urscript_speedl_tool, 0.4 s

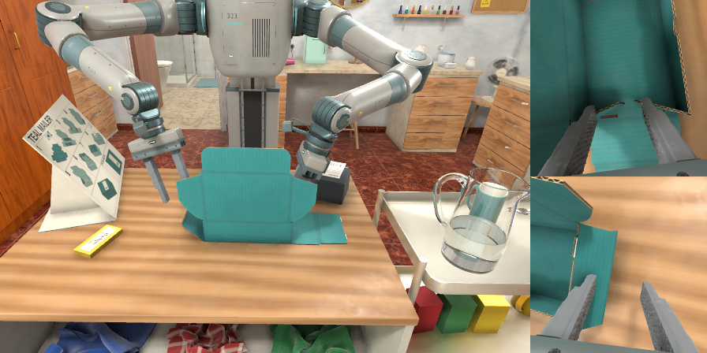R -229 453 745, 29 94 -18, -96 29 1, 58. L 65 471 720, -35 93 -8, -1 9 100, 57. Base. Camera 547, 0 47 88, 100 -1 0

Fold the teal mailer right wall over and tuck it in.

speedl(in_tool([-0.018, -0.073, 0.016, 0.09, 0.11, 0.06]), a=5) # right
rq_move(134) # right
speedl(in_tool([0.000, 0.000, 0.000, 0.00, 0.00, 0.00]), a=5) # left
rq_move(140) # left
set_base([0.000, 0.000, 0.000])
